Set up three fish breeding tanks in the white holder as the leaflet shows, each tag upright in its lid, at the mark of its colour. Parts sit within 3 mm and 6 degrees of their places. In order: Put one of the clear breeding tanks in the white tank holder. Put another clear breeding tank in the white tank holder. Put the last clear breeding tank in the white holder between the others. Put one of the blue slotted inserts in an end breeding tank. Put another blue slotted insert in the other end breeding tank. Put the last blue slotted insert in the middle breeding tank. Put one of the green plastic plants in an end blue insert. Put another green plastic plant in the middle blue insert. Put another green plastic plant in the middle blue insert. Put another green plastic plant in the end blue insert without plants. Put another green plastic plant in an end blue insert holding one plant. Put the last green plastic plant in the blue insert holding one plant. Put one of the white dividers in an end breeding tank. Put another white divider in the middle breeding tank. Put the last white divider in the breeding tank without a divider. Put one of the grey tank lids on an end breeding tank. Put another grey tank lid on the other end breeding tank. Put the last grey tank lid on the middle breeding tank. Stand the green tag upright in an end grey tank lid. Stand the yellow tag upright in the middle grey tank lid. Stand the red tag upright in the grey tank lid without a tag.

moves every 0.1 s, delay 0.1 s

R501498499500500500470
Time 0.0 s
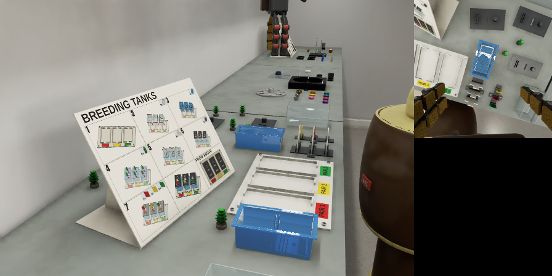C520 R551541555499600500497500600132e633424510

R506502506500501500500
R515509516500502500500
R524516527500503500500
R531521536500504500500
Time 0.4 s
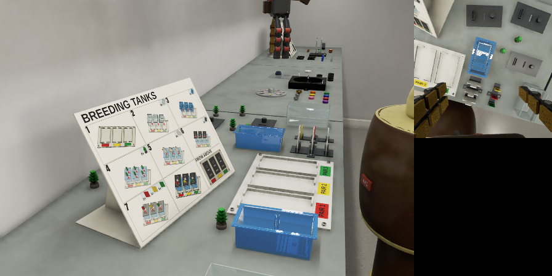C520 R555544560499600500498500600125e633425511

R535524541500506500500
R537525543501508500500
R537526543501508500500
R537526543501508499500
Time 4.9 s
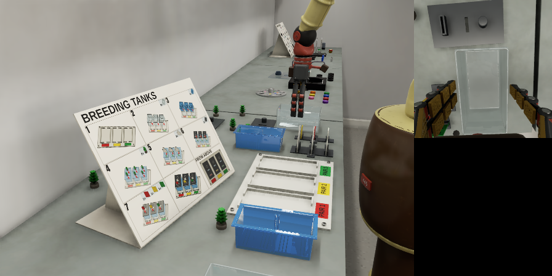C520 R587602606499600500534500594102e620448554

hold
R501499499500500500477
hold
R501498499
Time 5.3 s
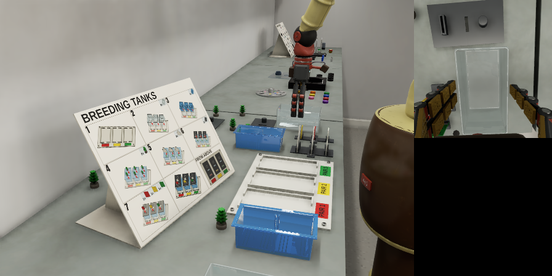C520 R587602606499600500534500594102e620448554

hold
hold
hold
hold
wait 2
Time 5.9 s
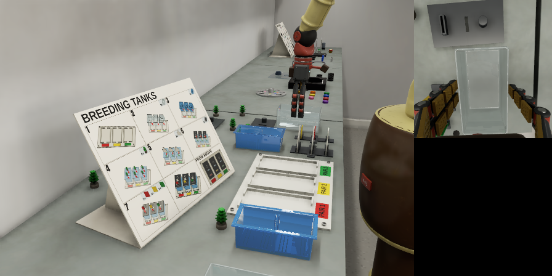C520 R587602606499600500534500594092e620448554

hold
hold
R501499499500500500492
hold
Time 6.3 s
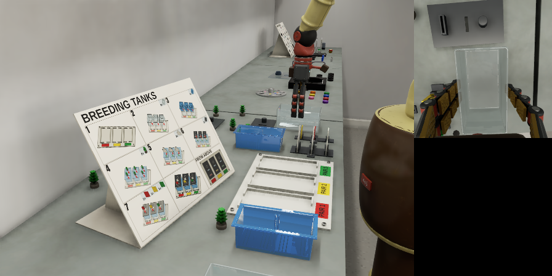C520 R587602606499600500534500594085e620448554

hold
hold
hold
hold
R501484498
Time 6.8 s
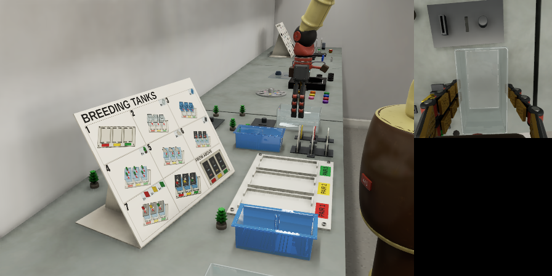C520 R587602606499600500534500594085e620448554

R500469496
R496458486
R492456474
R487461461
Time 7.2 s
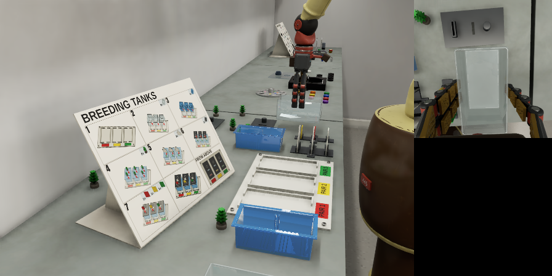C520 R585587601499600501534499594085e624439543

R484470451
R482479446499499500500
R481484444
R482488443
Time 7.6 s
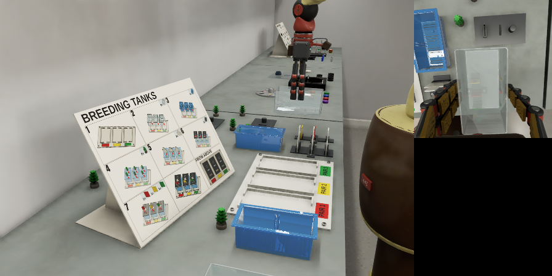C520 R578578578500600501533499594085e627432526

R482490442
R482491442499499501500
R481492441
R481493441
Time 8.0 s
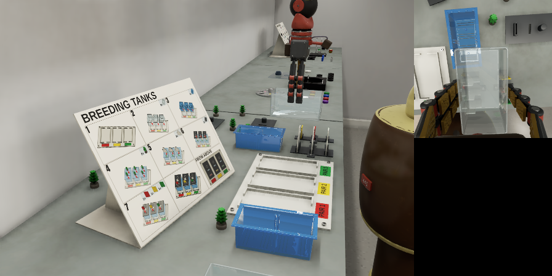C520 R571575556499600502533499594085e629429516

R481494442499499500500
R481498442
R482505443
R484515448
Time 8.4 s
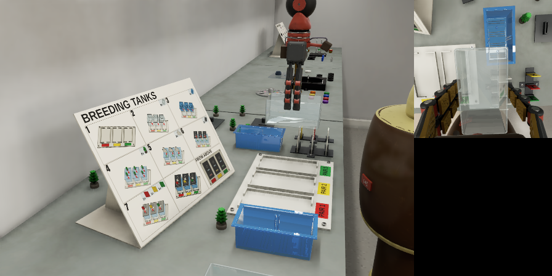C520 R562575528500600502532498595085e629428506

R486525455
R489533467498499501500
R494537479
R498532490
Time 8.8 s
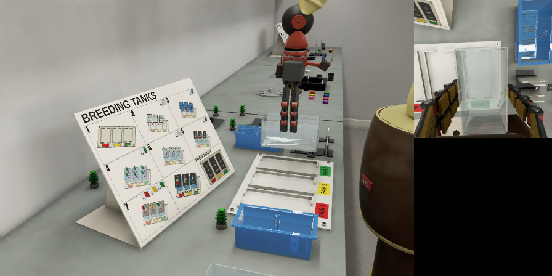C520 R558589513500600501531499595085e616433503

R500522497
R501510500
hold
R501499500
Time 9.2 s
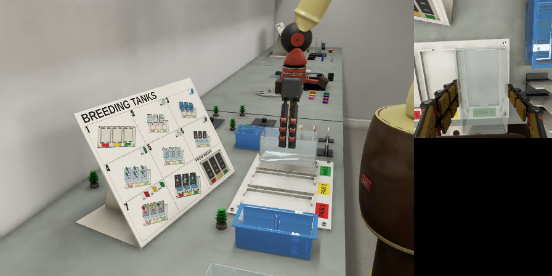C520 R557595512499600500531500595085e611436504

hold
hold
hold
R501498501
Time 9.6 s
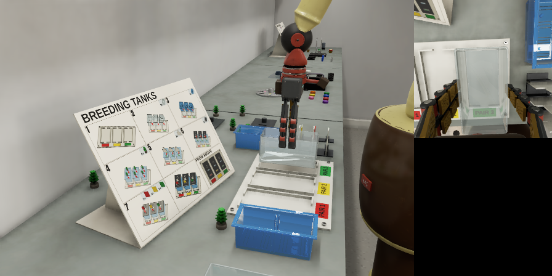C520 R557595512499600500531500595085e611437504

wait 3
R501499501
R500500500
R500502500
R501503500
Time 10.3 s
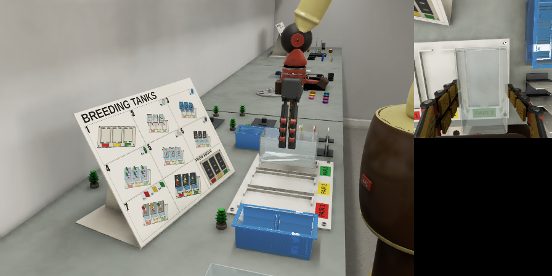C520 R557596512499600500531500595085e610437504

R501503500
R501503500
R501503500
R501503501
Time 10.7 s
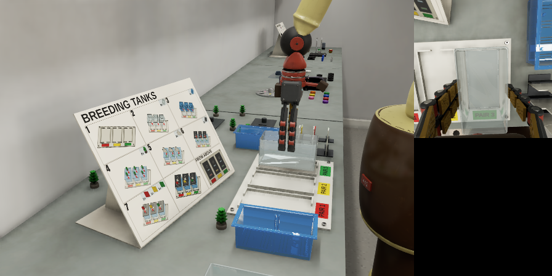C520 R557598511499600500531500595085e608438504

R501503501
R501503500
R501502500
hold
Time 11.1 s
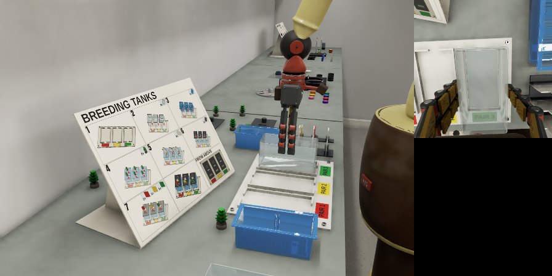C520 R557600511499600500531500595085e607439504

hold
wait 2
R501499500500500500514
hold
hold
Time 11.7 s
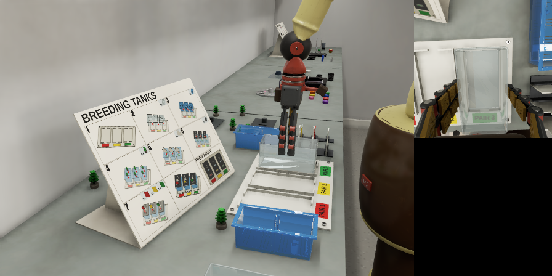C520 R557601511499600500531500595085e607439504

hold
hold
hold
hold
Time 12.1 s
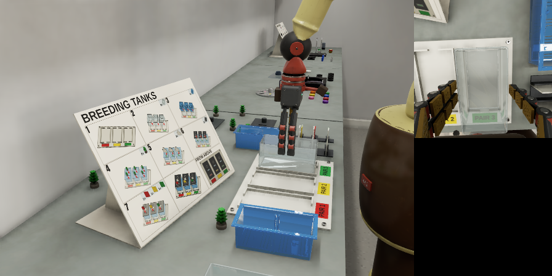C520 R557601511499600500531500595099e607439504

hold
R501484501
R500469500
R499458494
R497457485
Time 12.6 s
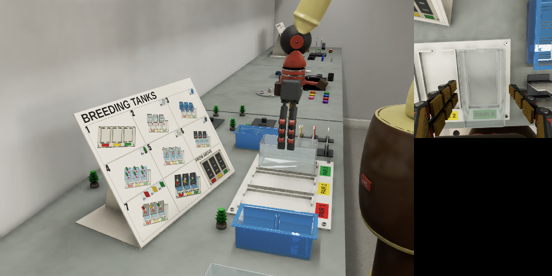C520 R557592511499600500531500595099e616434503

R492465471500499499500
R487477459
R483488449
R482495443
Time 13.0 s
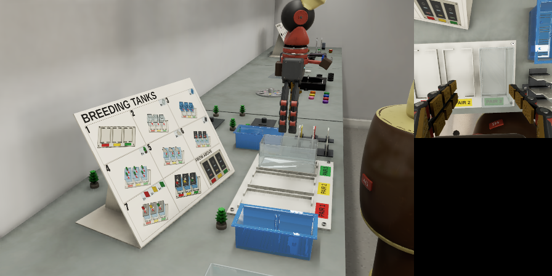C520 R553579497499600501531499595099e620431496

R483498441
R483499441
R483499441
R483498441
